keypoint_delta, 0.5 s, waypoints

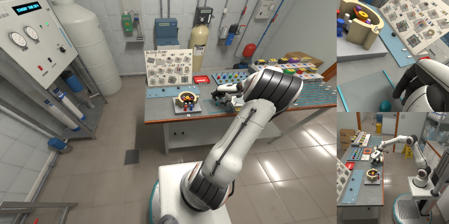R 397 640 628, 0 100 0, -64 0 77, 17, tips 24 40 155, 24 94 157, 9 62 105, -14 57 94, -30 55 85. Base. Camera 671, 0 77 64, 100 0 0

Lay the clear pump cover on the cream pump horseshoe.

R495526497503501498497501505t500500500i500500500m500500500r500500500l500500500 B500500500
